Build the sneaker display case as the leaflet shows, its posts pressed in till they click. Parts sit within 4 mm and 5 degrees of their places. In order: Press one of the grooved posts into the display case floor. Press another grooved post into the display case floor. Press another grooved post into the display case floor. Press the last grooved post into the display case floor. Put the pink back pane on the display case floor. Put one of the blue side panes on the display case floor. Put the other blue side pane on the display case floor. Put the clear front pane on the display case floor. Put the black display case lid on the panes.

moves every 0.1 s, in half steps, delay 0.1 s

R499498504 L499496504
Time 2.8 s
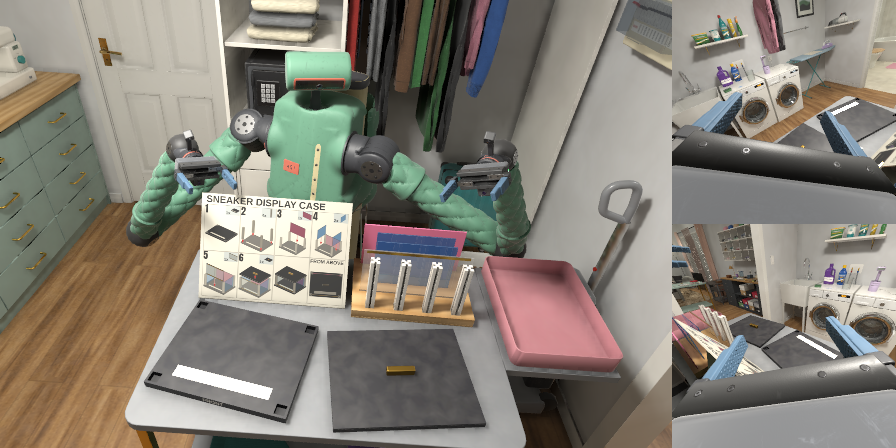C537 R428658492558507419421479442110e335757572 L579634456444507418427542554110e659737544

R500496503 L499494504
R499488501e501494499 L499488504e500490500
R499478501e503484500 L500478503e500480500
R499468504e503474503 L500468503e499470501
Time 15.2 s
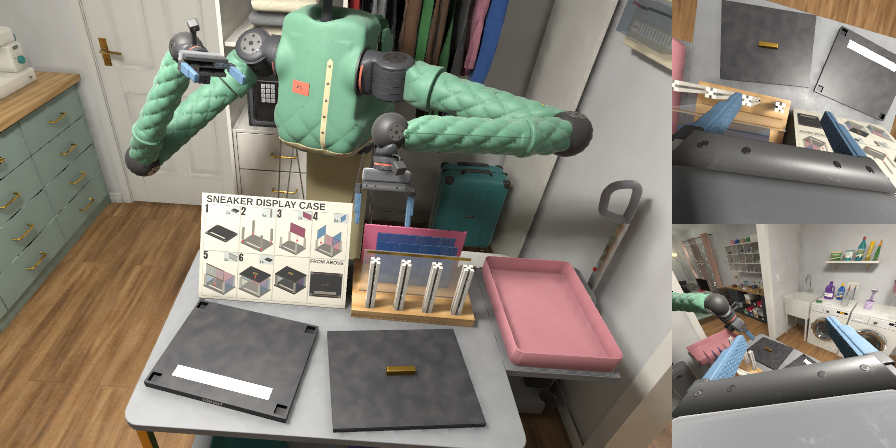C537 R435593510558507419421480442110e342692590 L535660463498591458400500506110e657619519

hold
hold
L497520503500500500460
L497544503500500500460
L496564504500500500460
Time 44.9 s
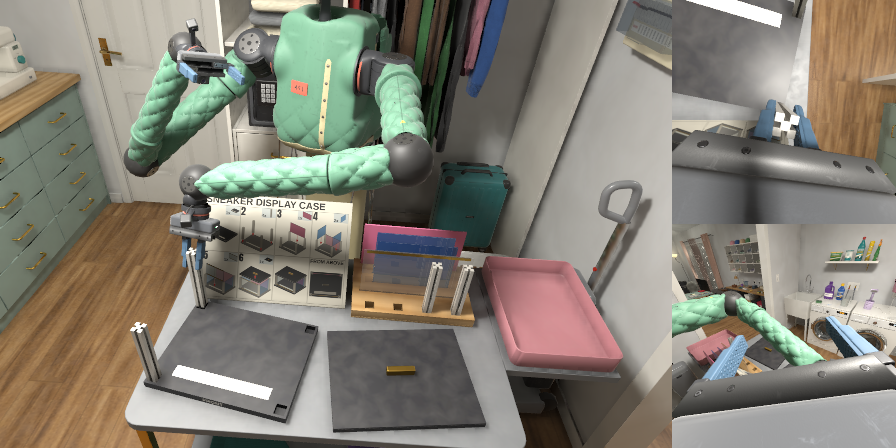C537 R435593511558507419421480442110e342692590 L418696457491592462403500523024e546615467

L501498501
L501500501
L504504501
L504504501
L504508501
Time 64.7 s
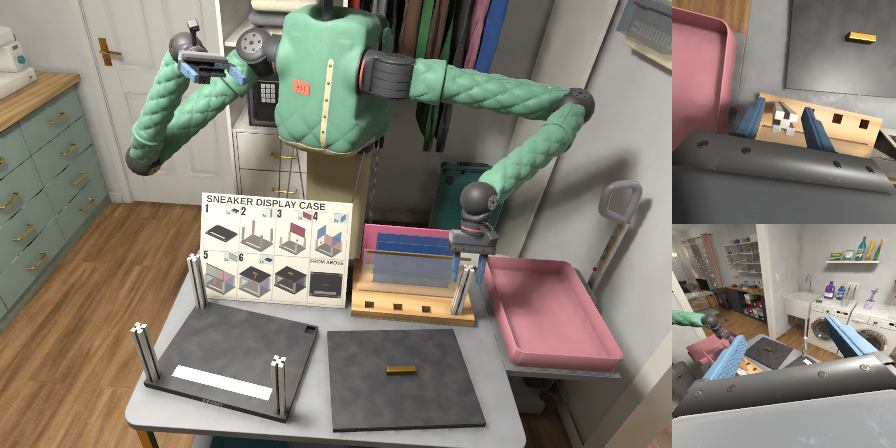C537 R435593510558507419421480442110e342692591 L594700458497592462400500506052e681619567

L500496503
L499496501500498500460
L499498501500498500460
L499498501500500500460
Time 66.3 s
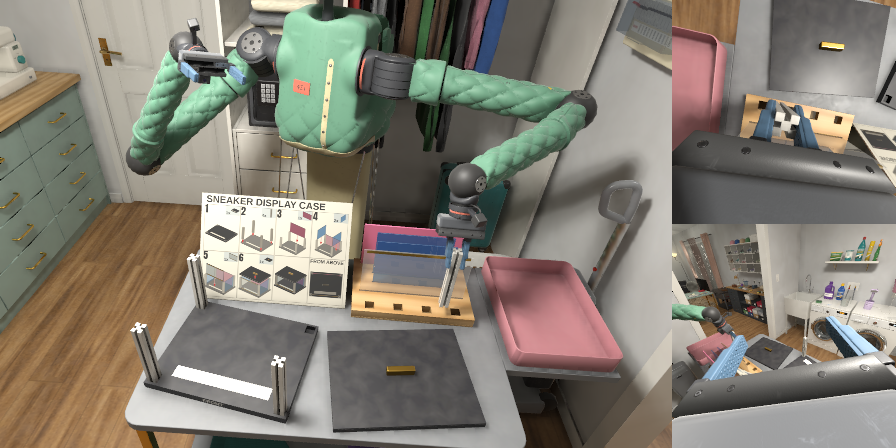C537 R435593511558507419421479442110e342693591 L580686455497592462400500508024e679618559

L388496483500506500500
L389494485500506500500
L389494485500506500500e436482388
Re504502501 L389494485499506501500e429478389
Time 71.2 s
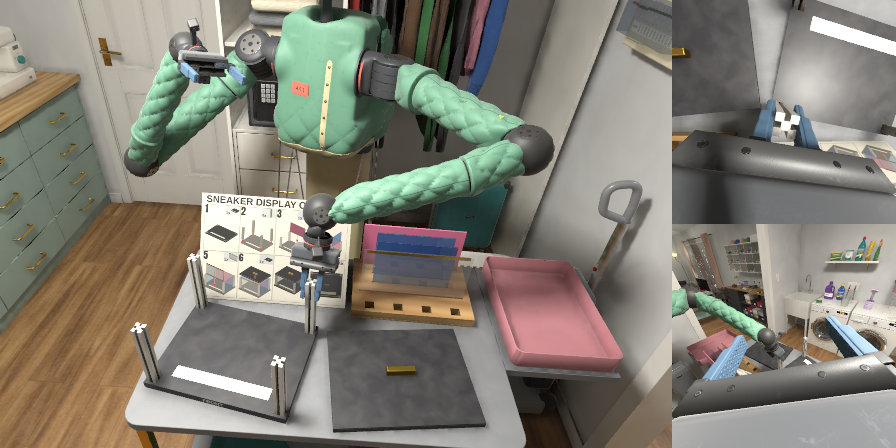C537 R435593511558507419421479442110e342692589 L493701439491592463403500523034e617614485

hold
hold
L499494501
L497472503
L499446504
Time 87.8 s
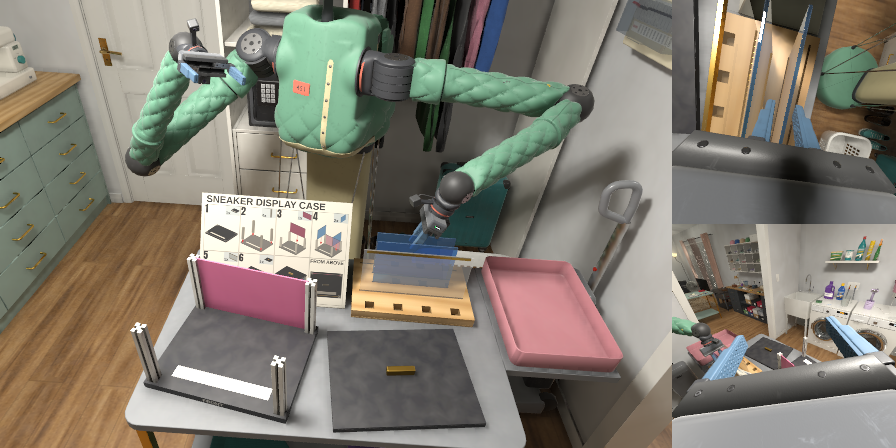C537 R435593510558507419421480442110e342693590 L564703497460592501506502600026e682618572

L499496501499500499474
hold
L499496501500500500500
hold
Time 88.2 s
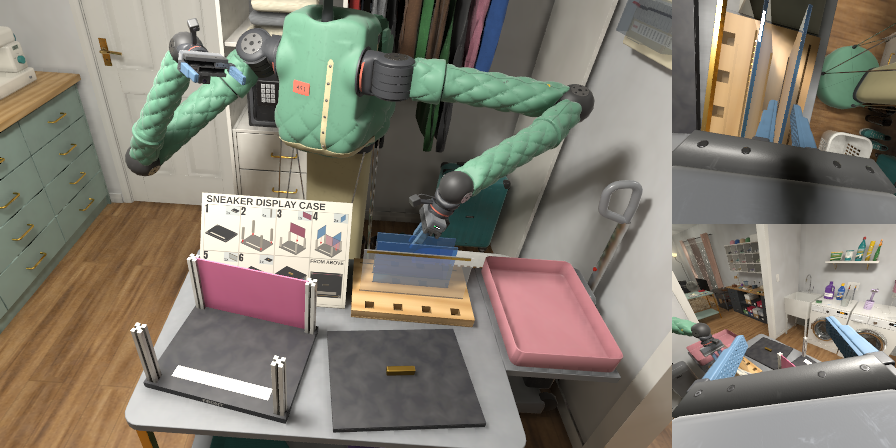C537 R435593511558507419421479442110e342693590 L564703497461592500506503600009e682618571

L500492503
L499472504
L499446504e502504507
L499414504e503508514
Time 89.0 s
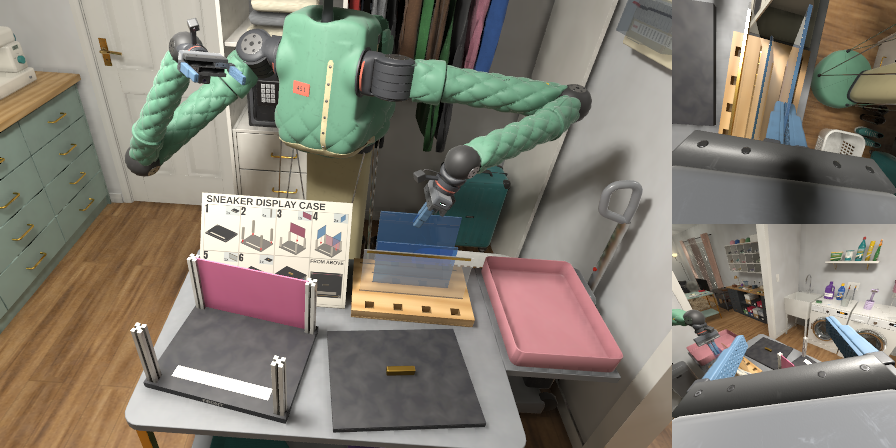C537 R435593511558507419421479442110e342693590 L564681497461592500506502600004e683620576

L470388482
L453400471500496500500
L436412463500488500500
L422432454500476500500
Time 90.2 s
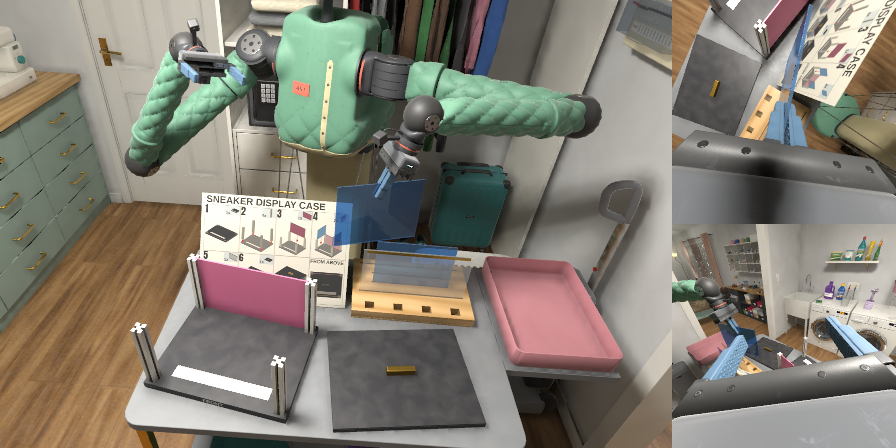C537 R435593511558507419421479442110e342693590 L530648474463592488473502596004e665611531

L396498446500472500500e411474391
L397496448499472501500
L396494452499472501500
L396494455500472500500
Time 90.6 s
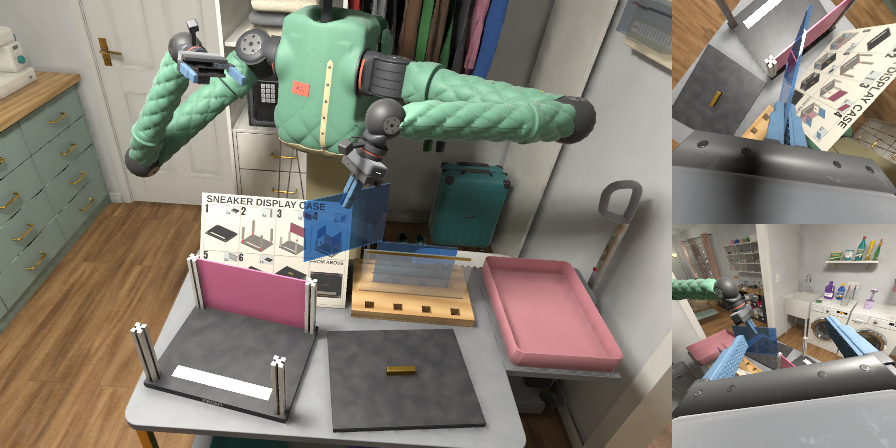C537 R435593510558507419421480442110e342693590 L509648462466592481454501589004e648605510

L393494455500472500500e386482408
L392496456500472500500e386478417
L392496459499472501500e383478425
L392496462499472501500
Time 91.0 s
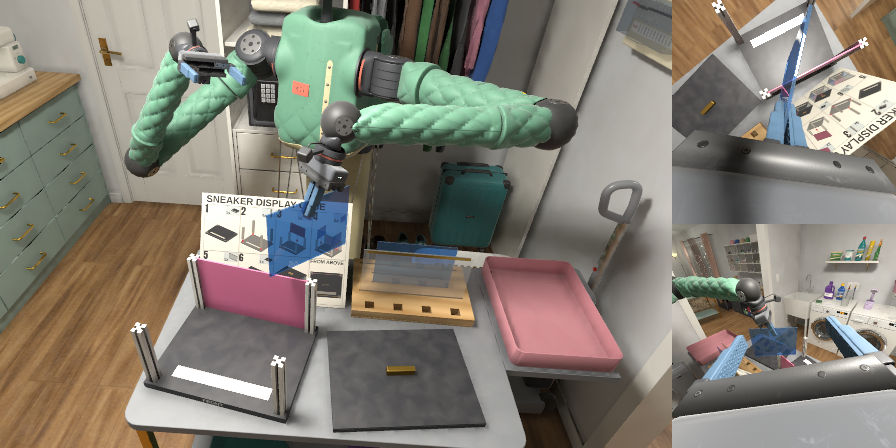C537 R435593510558507419421480442110e342693589 L487648452470592475437501578004e627601492

L392494465500472500500
L388494466500470500500
L388496469500470500500
L391496472499472501500e369490457
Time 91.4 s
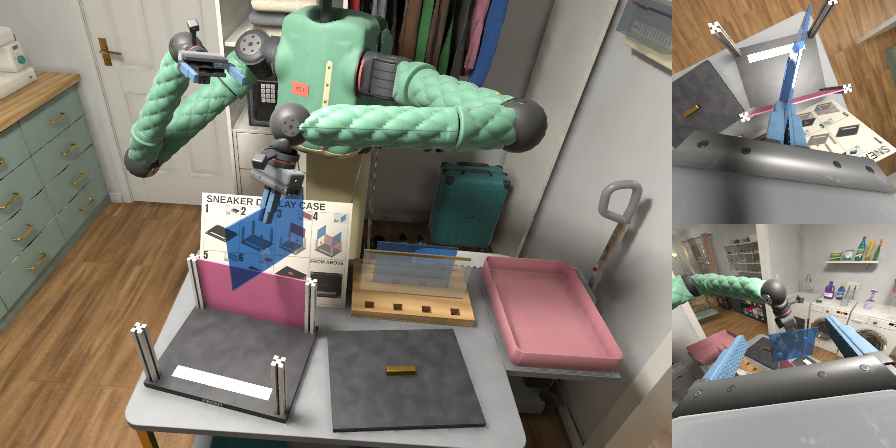C537 R435593510558507419421480442110e342692589 L464648443476592470423501563004e602597479

L389494473499472501500e364488462
L388494475499472501500e361492468
L389496476500472500500e358500474
L388496477500472500500e357502481
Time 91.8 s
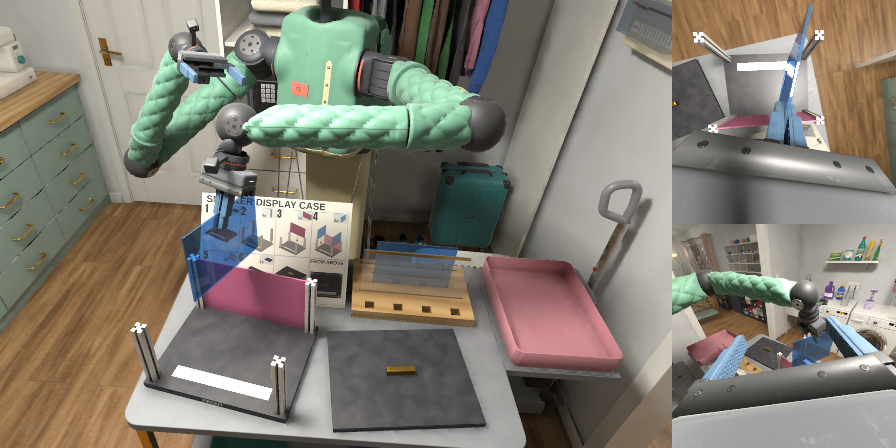C537 R435593510558507419421480442110e342692589 L441648437482592465411500546004e577594472

L391498477500472500500e360500489
L408504480500476500500
L426512484499480501500
L452520489499488501500
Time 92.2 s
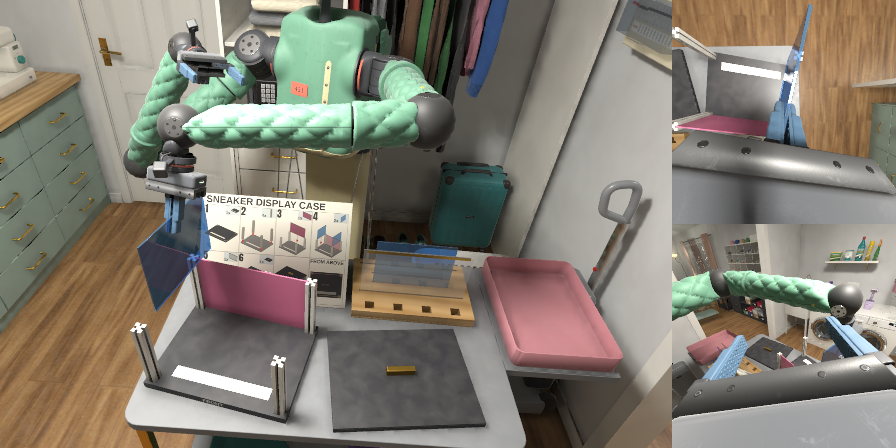C537 R434593511558507419421480442110e342692589 L419649432490592463404501528004e550593469

L472524492
L490516493
hold
hold
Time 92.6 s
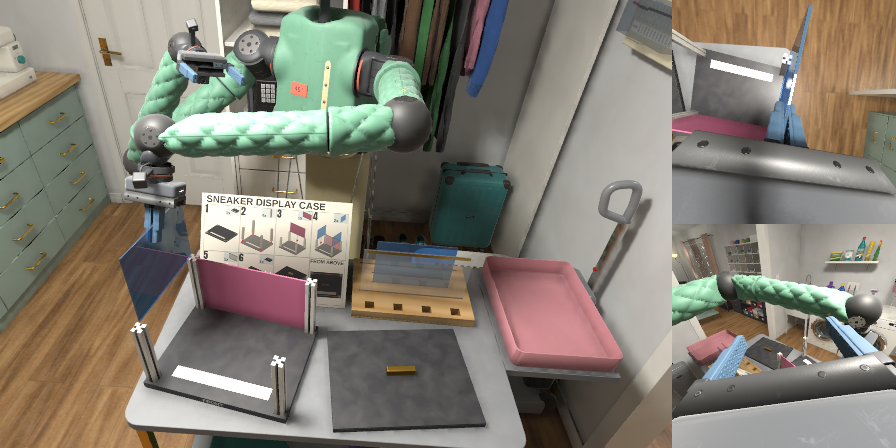C537 R435593511558507419421480442110e342692589 L411653430491592462403500523004e541595469

hold
hold
L503496503
L504496501
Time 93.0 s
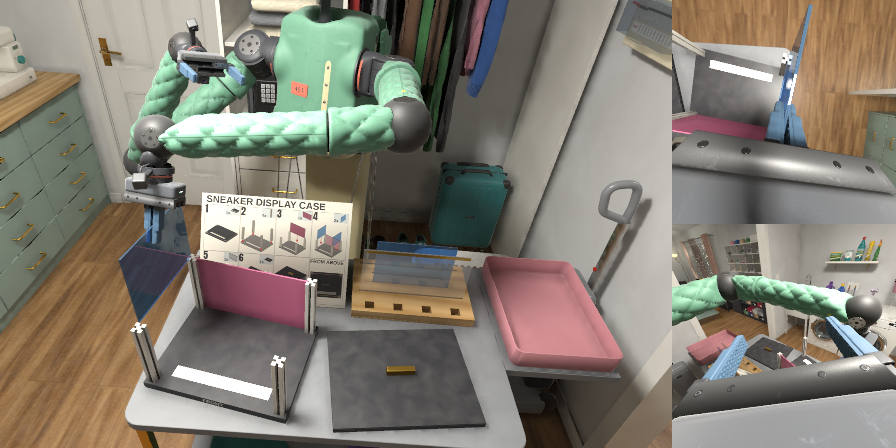C537 R434593511558507419421480442110e342692589 L410654430491592462403500523004e541595469

L507498501
hold
hold
hold
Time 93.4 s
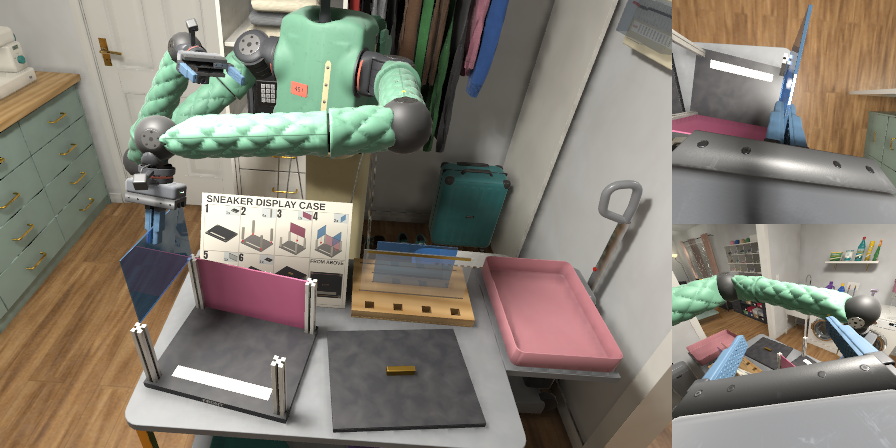C537 R434593511558507419421480442110e342692589 L411654430491592462403500523004e542596469

hold
L503496500
L504500499
L504502499500502500500
L504506501
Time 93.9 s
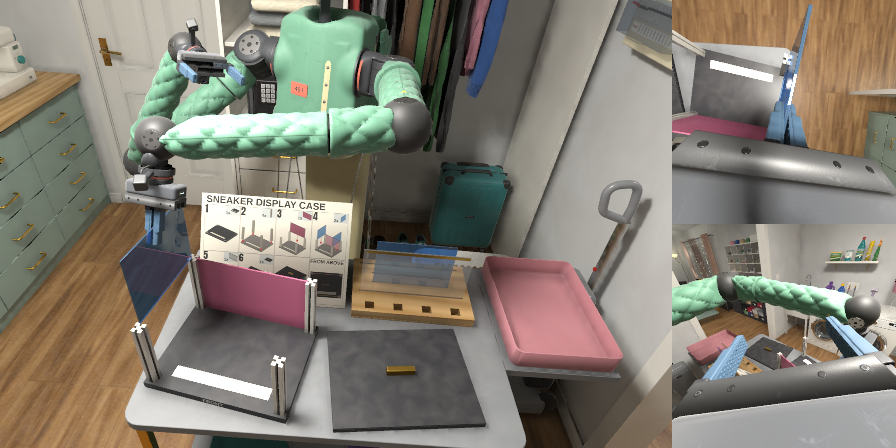C537 R434593511558507419421480442110e342692589 L411654429491592462403500523004e542596469

L503510503
L503514503
L501508501
hold
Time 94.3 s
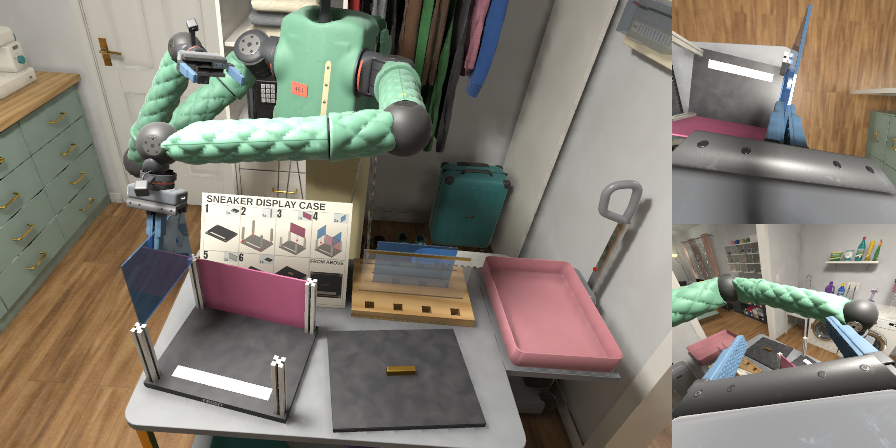C537 R434593511558507419421480442110e342692589 L411657429491592462403500524004e542597469

L503496503
hold
L504500501
L504516501
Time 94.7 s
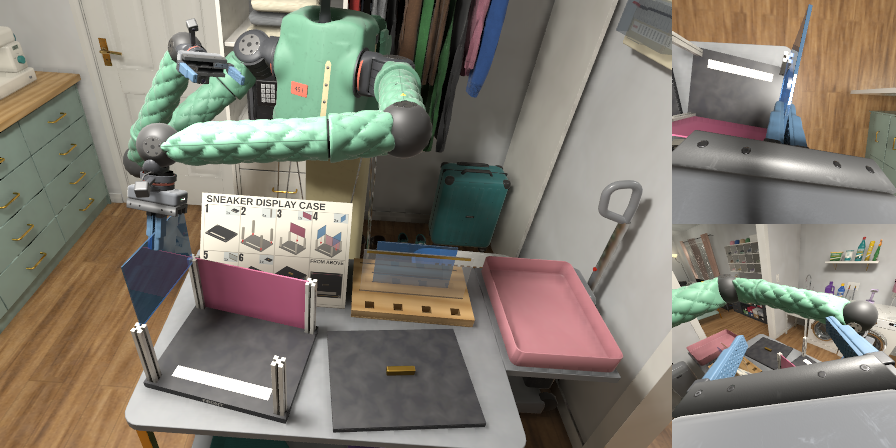C537 R434593511558507419421480442110e342692589 L411658429491592462403500524004e542598469

L504538501
L503562500
L501578501
L503588503
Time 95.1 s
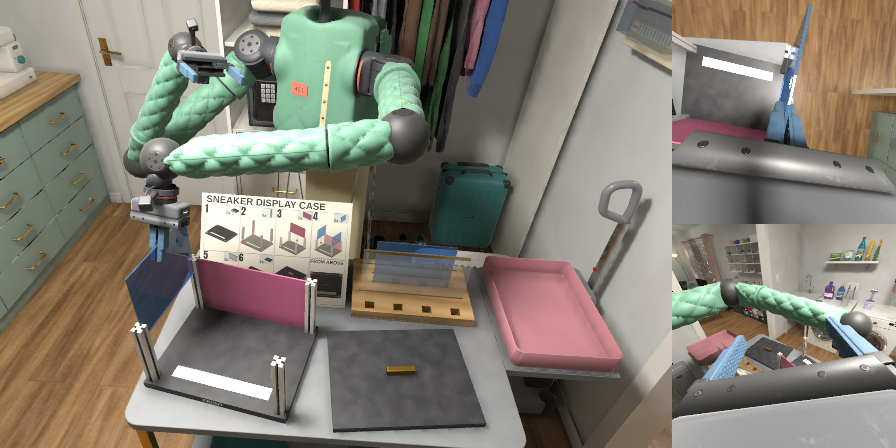C537 R434593511558507419421480442110e342692589 L411668429491592462403500524004e541602468

L503592503e484552499
L504586501
L503584503
L503570503
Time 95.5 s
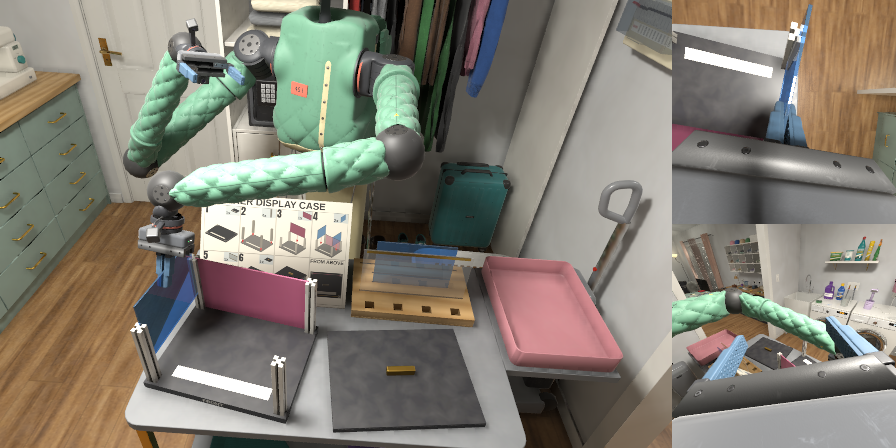C537 R434593511558507419421480442110e342692589 L411687429491592462403500524004e540611468

L503552503
L503534503
L503524503
L503512503
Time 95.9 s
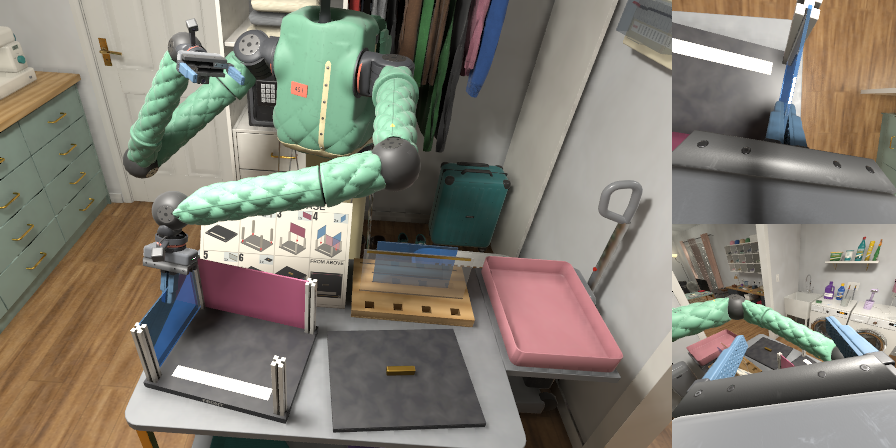C537 R434593511558507419421480442110e342692589 L411698429491592462403500524004e539618468

hold
hold
L503498500500500500522
hold
hold
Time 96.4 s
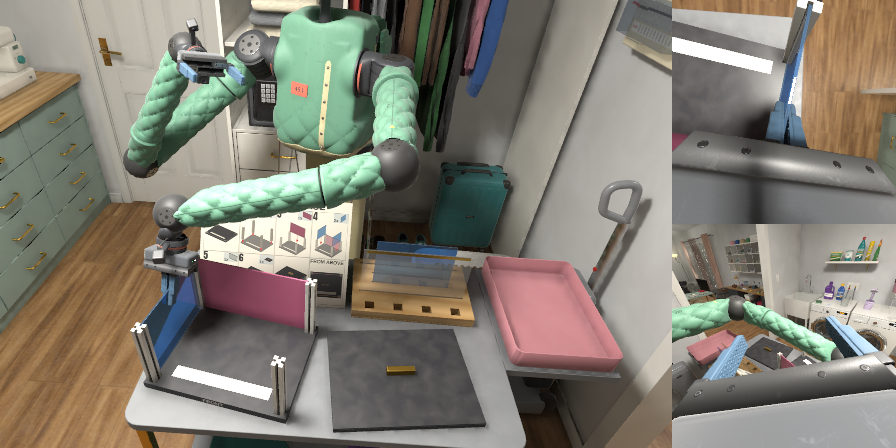C537 R434593511558507419421480442110e342692589 L411699429491592462403500524004e539619468

hold
hold
hold
L503482503
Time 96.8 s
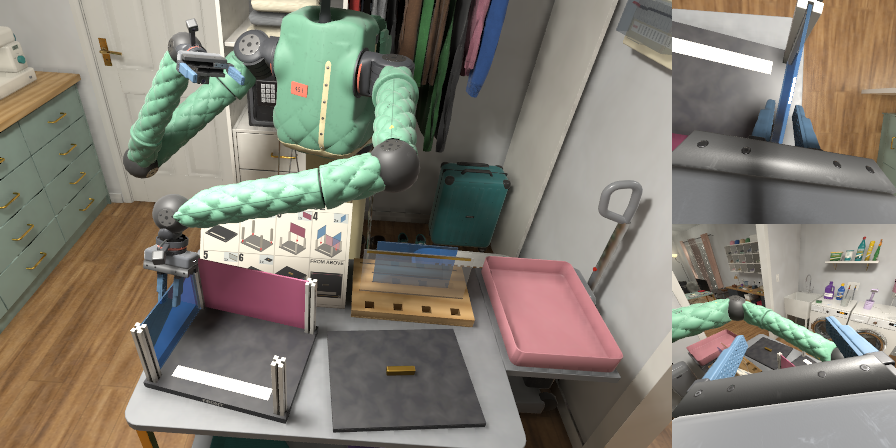C537 R434593511558507419421480442110e342692589 L411700429491592462403501524026e539619468

L503460503
L510432504e501470499
L524408510
L541412515500504500500
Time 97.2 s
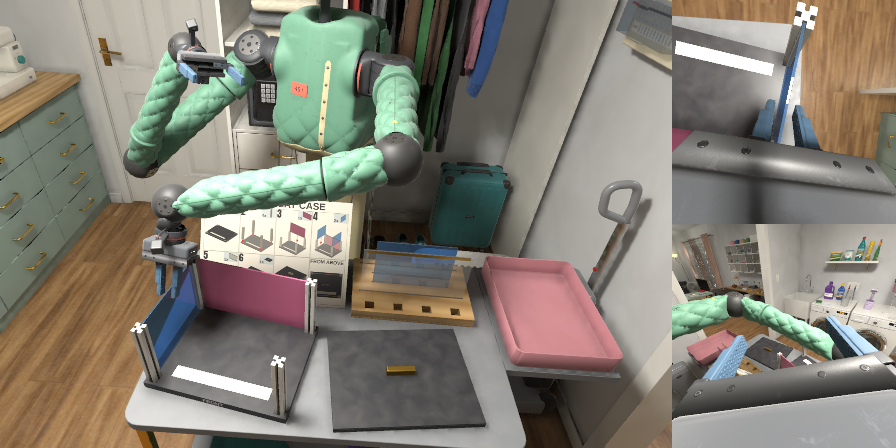C537 R434593511558507419421480442110e342692589 L412690430491592462403500524026e540615468

L558440520500514500500
L575472526500524500500
L594488533500530500500
L602498538500530500500e609502508
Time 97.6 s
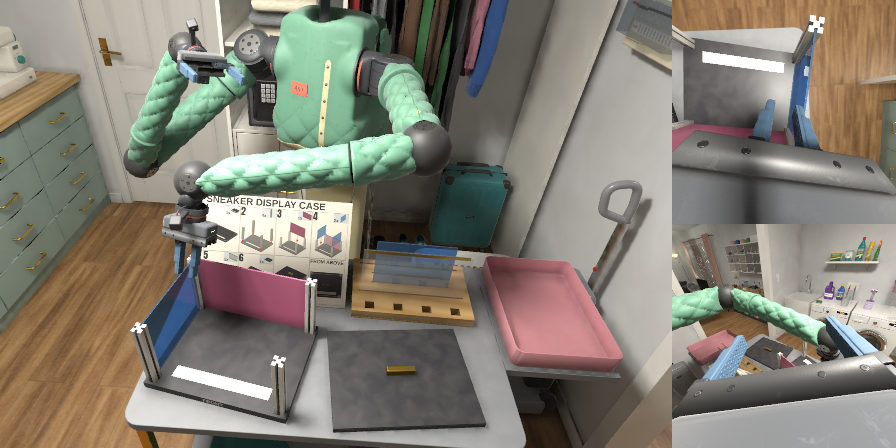C537 R435593511558507419421480442110e342692589 L425680434486592463406501535026e554608467

L609500542500530500500e612502514
L611500544501532499500e615506520
L609500542501530499500e615510525
L609502540500530500500e616508532
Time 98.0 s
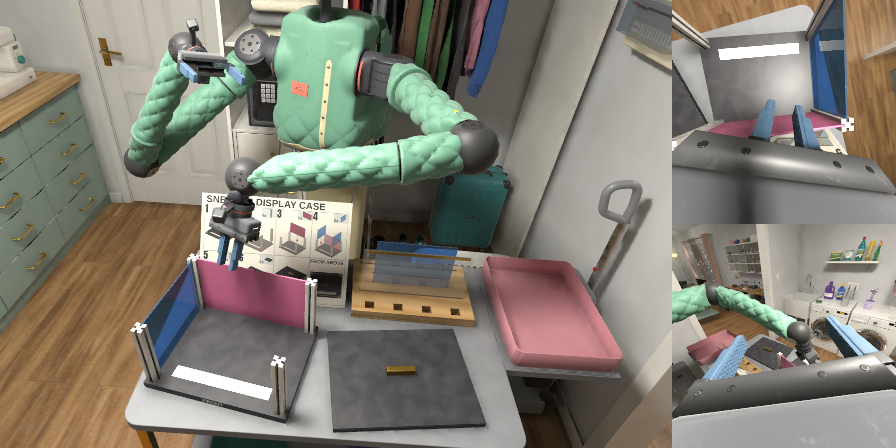C537 R435593511558507419421480442110e342692589 L447680443479592467417501555026e580607471

L608502541500530500500e609508537
L608500541501530499500e609508542
L607500542501530499500e607508548
L608504544501530499500e608512555
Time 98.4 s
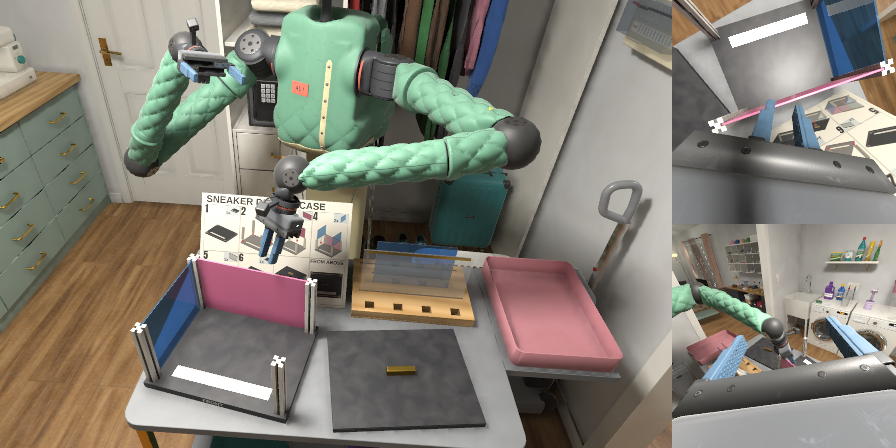C537 R435593511558507419421479442110e342692589 L469680451472592472430501572026e605608479

L607498542500530500500e605508561
L607498542500530500500
L608500544500530500500
L610502545500530497500
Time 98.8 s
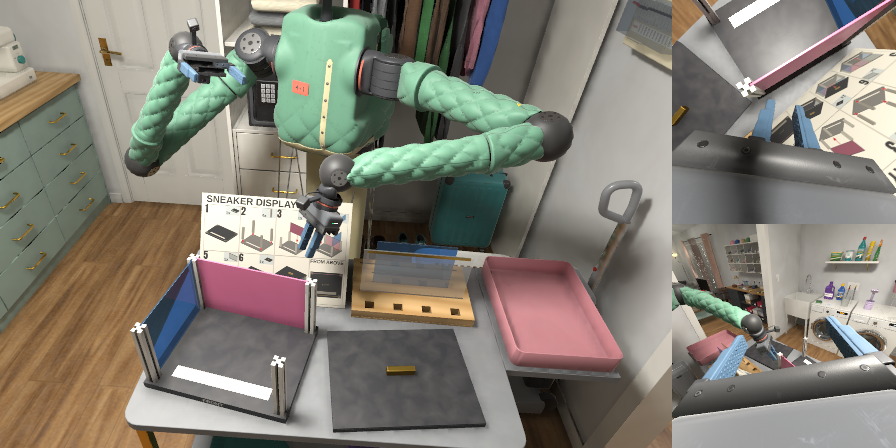C537 R435593510558507419421479442110e342692590 L492681459467592478447502585026e630609493

L609498542500530497500
L605500541501528499500
L608500544500530500500
L605498544500530500500
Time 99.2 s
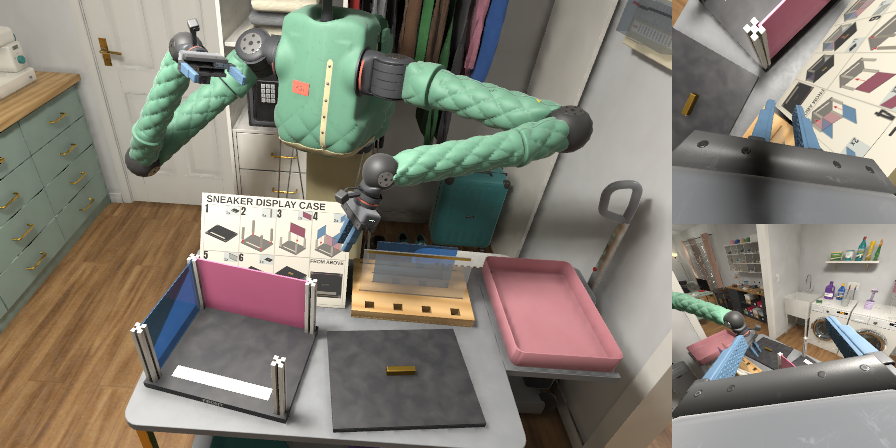C537 R435593510558507419421479442110e342692590 L515682468464592485466502594026e651612512

L608498544501530499500
L607500542501530499500
L608502544499530499500
L597502541499530499500
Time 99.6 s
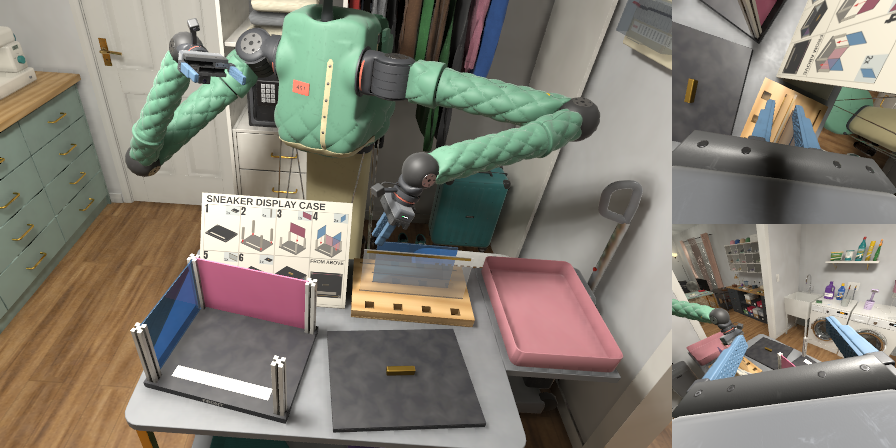C537 R435593511558507419421479442110e342693590 L537682476461592493488502599026e668615536

L585504536501530499500e534514577
L574510530501524499500e526516568
L582520530e528516577
L577522530e524512576
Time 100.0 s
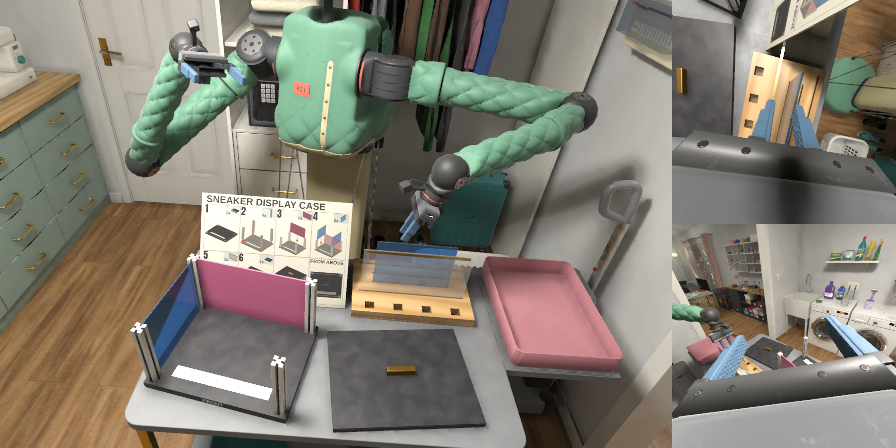C537 R435593510558507419421480442110e342693590 L555684483461592500506502600026e677618555

L561524526
L533514515
hold
hold
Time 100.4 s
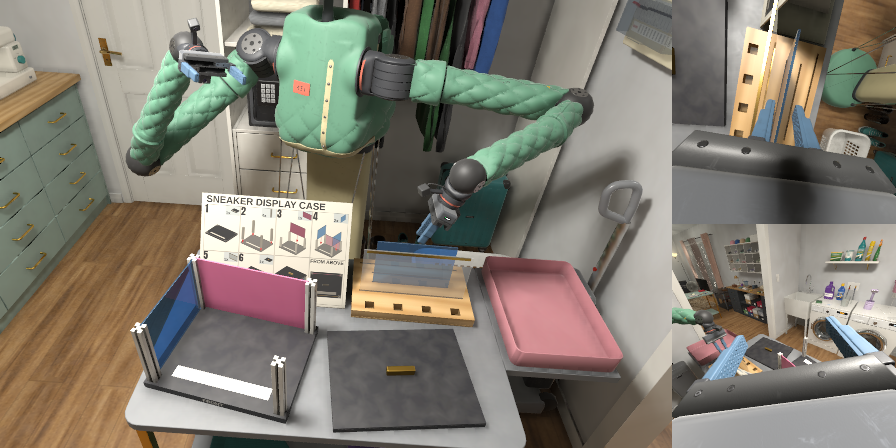C537 R435593511558507419421479442110e342693590 L567688487461592500506502600026e682620569

L497498500
hold
hold
hold
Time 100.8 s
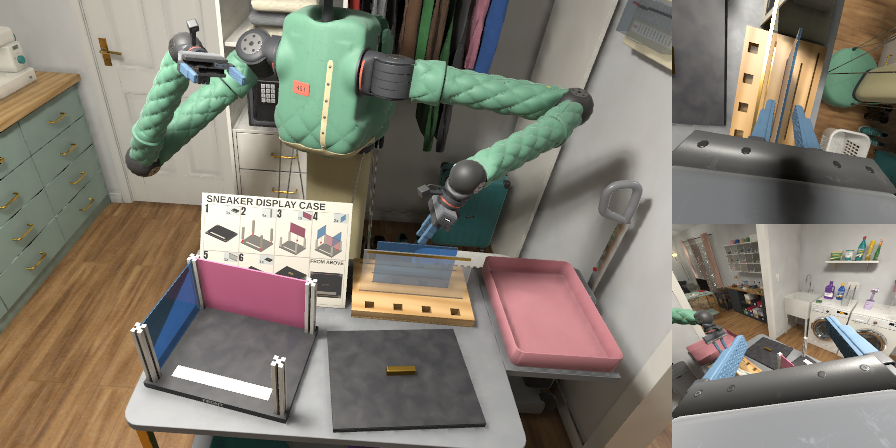C537 R435593510558507419421480442110e342693590 L567689487461592501506502600026e682620569

L496496504
L496496504
hold
hold
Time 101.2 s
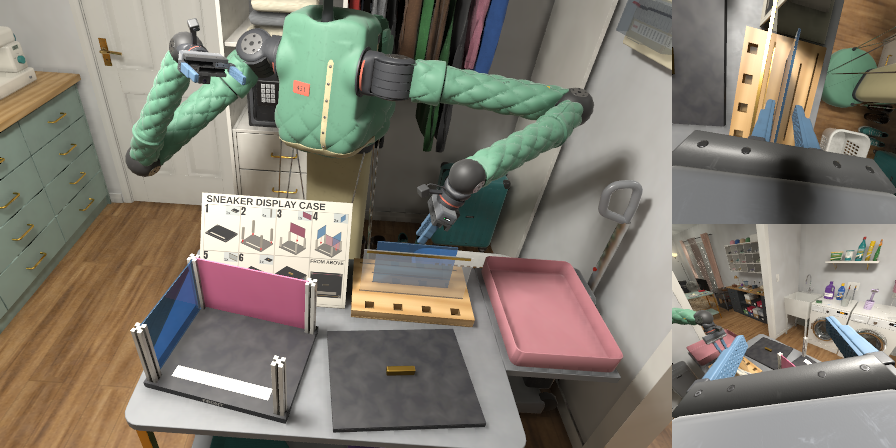C537 R435593510558507419421480442110e342693590 L566689487461592501506502600026e682620569

hold
L496514501
L492534503
L490550502
L490552502499500501500
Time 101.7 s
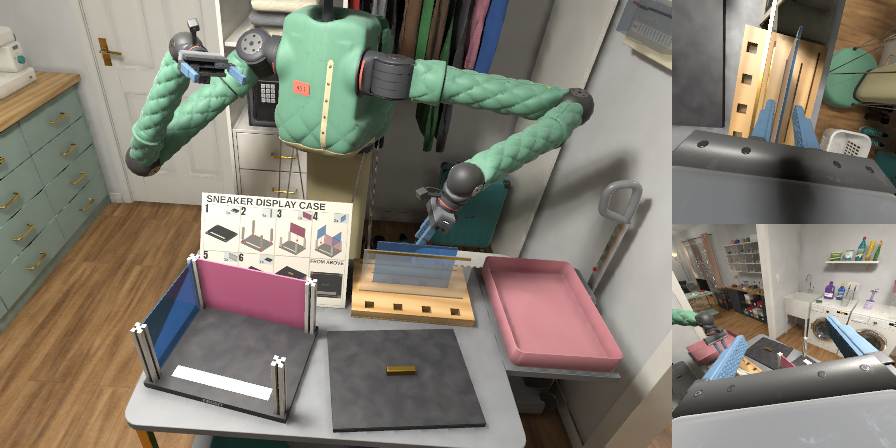C537 R435593511558507419421479442110e342693590 L566692487461592501506502600026e681620568

L492542503
L493532504
L496516501
L497504503
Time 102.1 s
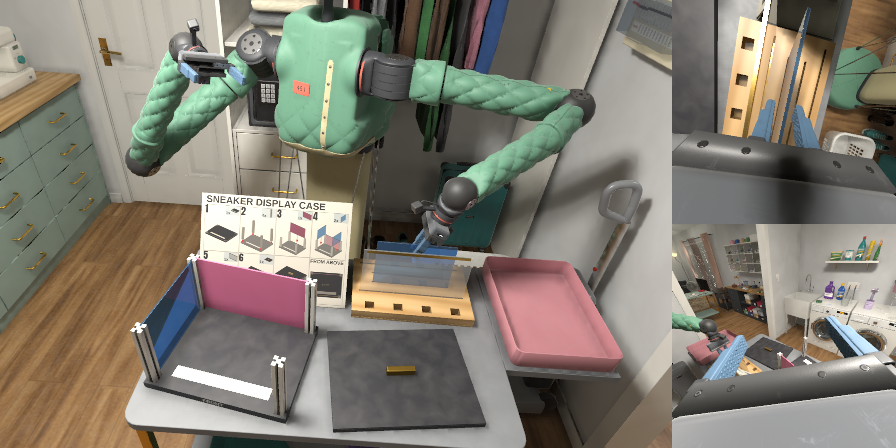C537 R435593510558507419421480442110e342693590 L564702487461592500506502600026e680619564

hold
L500496503500500500474
L500496503
hold
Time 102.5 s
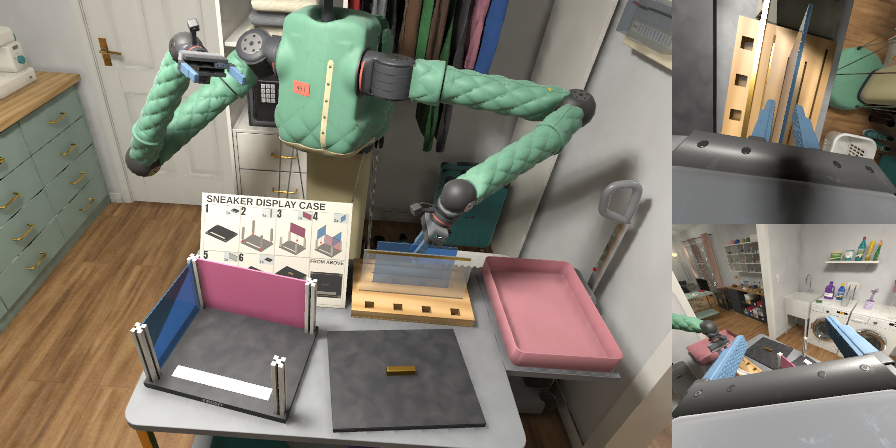C537 R435593510558507419421480442110e342693590 L564703487461592500506502600024e680619564

hold
L499492501
L499472501
L500444503
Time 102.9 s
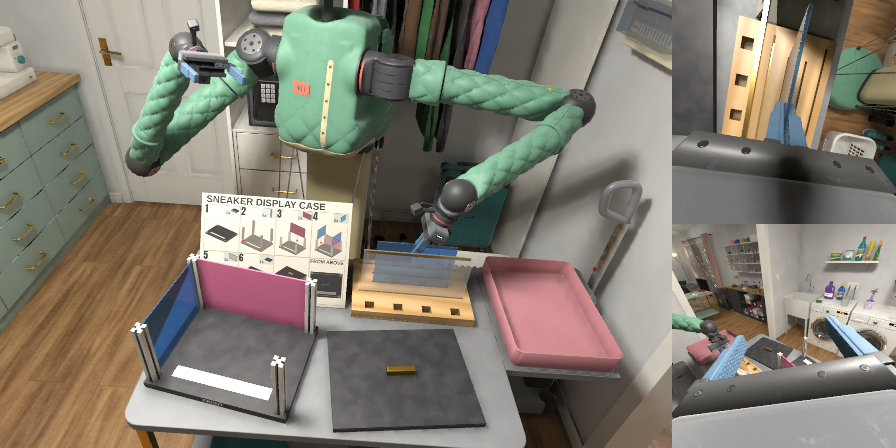C537 R435593510558507419421480442110e342693590 L564702487461592500506502600004e680619564

L499412504e502504510
L499390504e502506510
L497380503e500508506
L499378501
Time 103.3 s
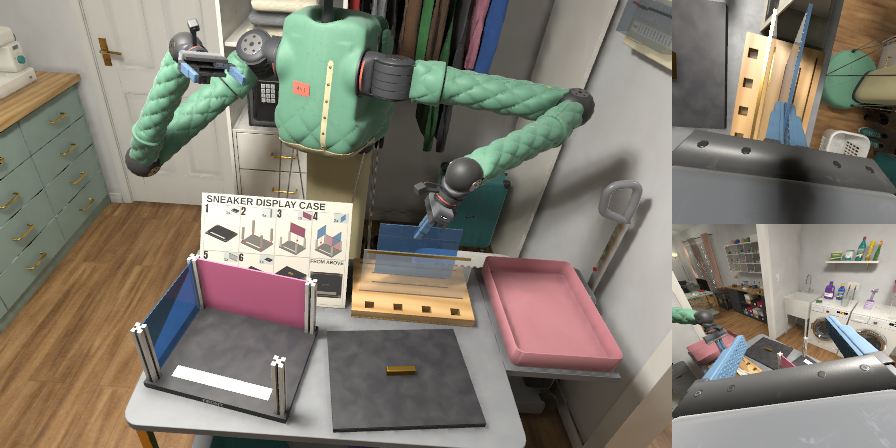C537 R435593511558507419421479442110e342693590 L564684487461592500506502600004e681620568

L493380496
L486386492
L471394478
L459408465500496500500
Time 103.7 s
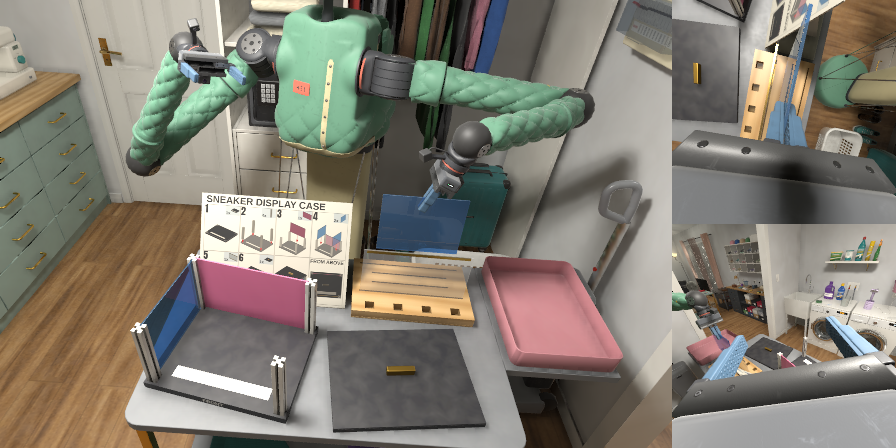C537 R435593511558507419421479442110e342693590 L562660486461592500506502600004e681619567

L453438460500482500500
L453460460500468500500
L450474457500460500500
L444482448500460500500
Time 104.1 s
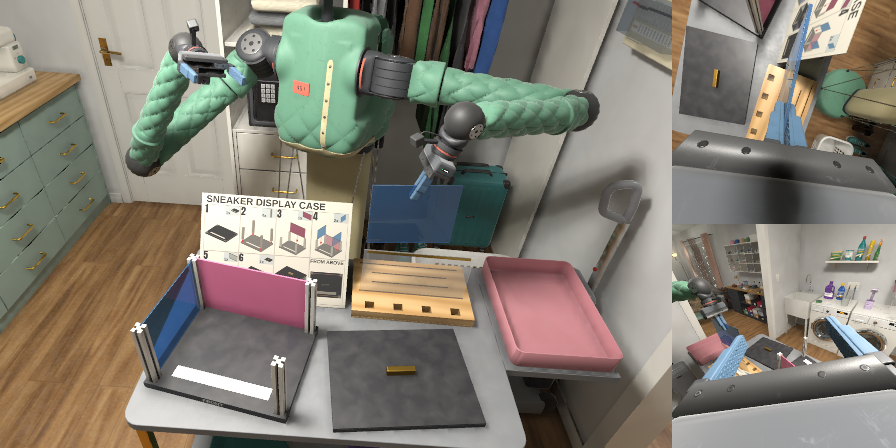C537 R435593510558507419421480442110e342693590 L553649476462592495490502600004e677616554

L434488439499460501500
L424494432499460501500
L421496429500460500500
L423496427500460500500e432472398
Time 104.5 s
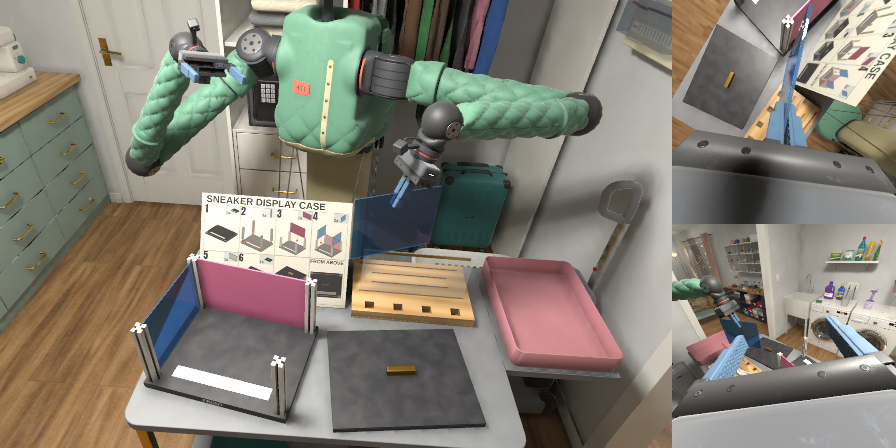C537 R435593510558507419421480442110e342693590 L539648463464592484463501593004e669612537

L421496429500460500500e429470401
L423494430499460501500e425474405
L424494432499460501500e420474408
L426494430500460500500
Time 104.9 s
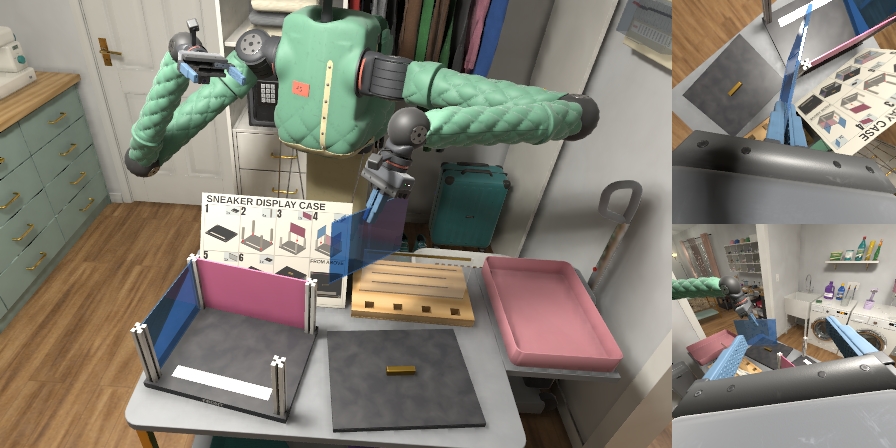C537 R435593510558507419421480442110e342693590 L523648447470592475438501578004e655606517

L426494430499460499500
L424496429499458499500
L426496430499460501500e403480422
L423496430500460500500e394480422
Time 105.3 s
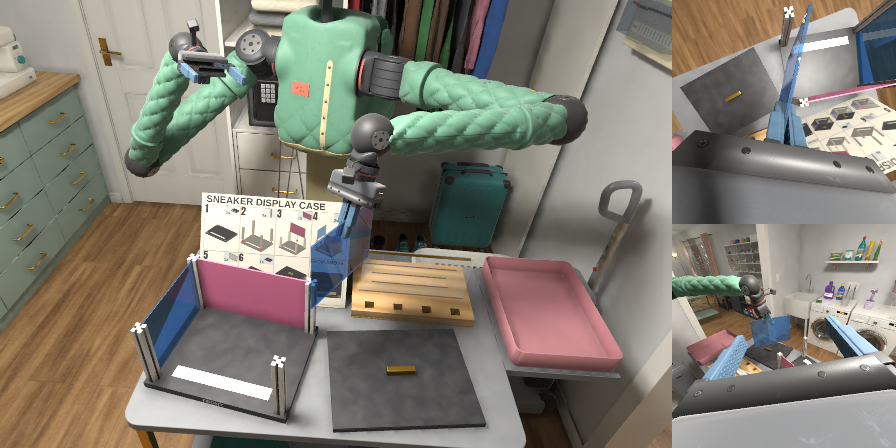C537 R435593510558507419421480442110e342693590 L508648432479592468418501557004e639602501

L428496433500460500500e397482431
L430496437500460500500e397486436
L441502446499466501500e409494447
L453512460500476500500e427502460
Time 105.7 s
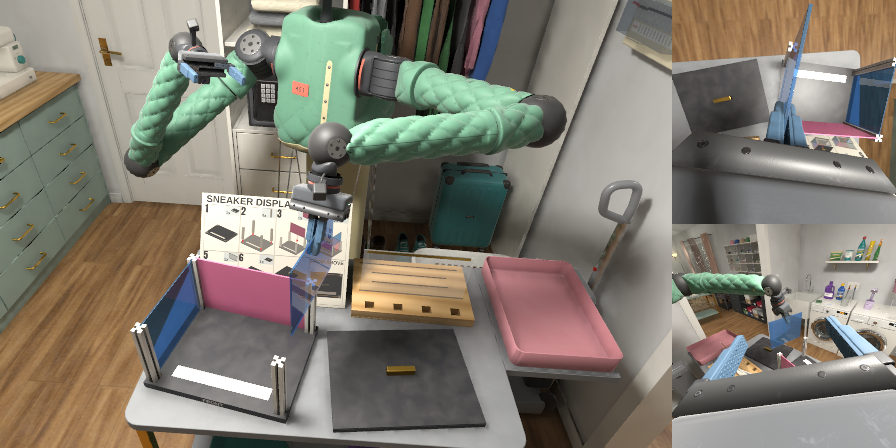C537 R435593510558507419421480442110e342692589 L493648418488592464405500531004e619597487

L469522472499488499500e443508470
L479526482
L490516493
hold
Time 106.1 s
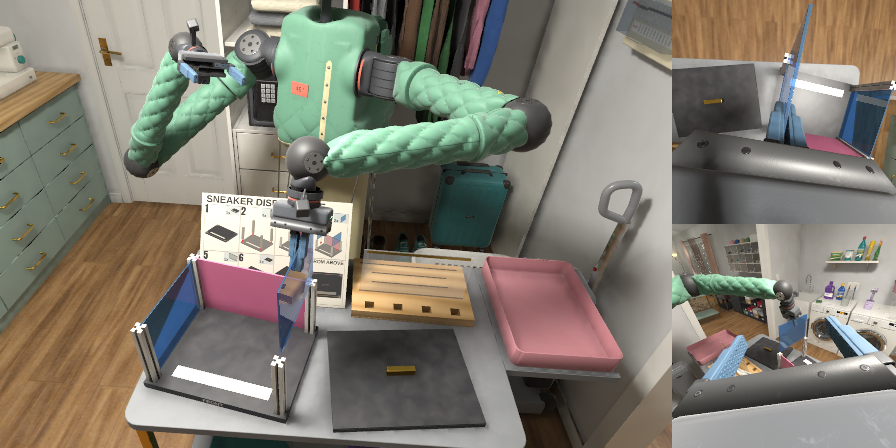C537 R435593510558507419421480442110e342692589 L487653412491592462403501524004e609598482

hold
L500498503500498503500
L499502501
L499504501
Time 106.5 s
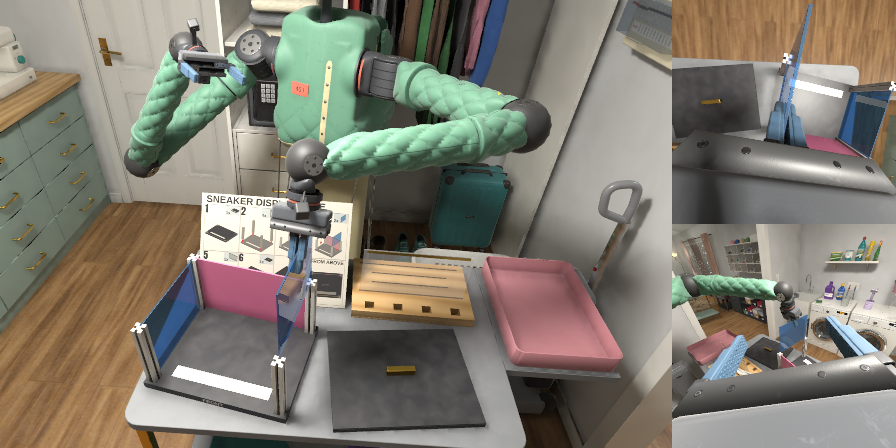C537 R435593511558507419421479442110e342692589 L486654412491592462403500523004e609598482

L497504503
L499510504
L499514504
L500510503
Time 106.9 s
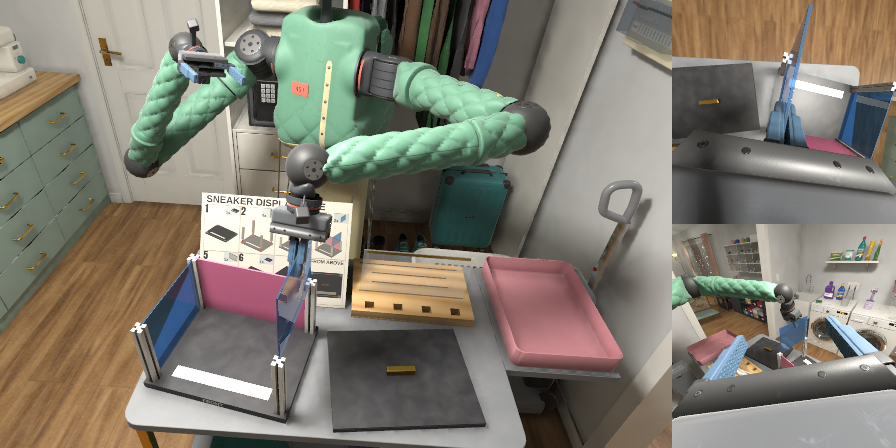C537 R435593510558507419421480442110e342692589 L486657411491592462403500523004e609599481

hold
hold
hold
L499516504
L499538504
